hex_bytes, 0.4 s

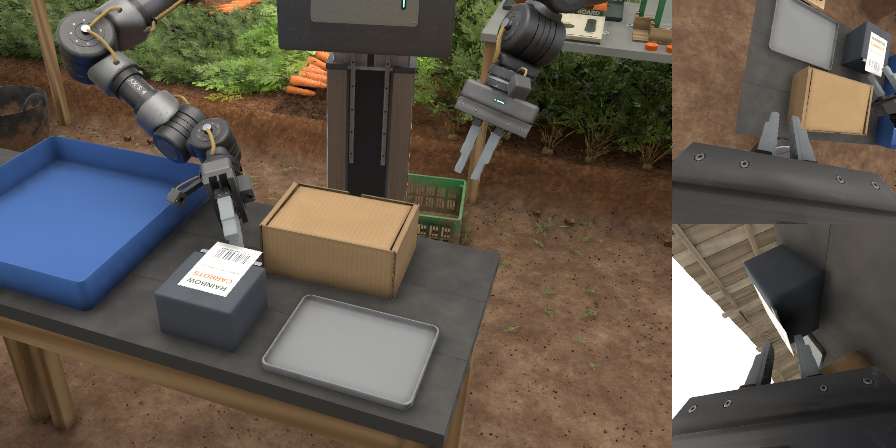R -151 587 858, 24 28 -93, 12 94 32, 30. L 203 491 909, -38 88 -30, -89 -25 39, 15. Base. Camera 671, 0 55 84, 100 -1 0

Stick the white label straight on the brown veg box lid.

7FD803871800800800BB3800800800800800800DBE800800800
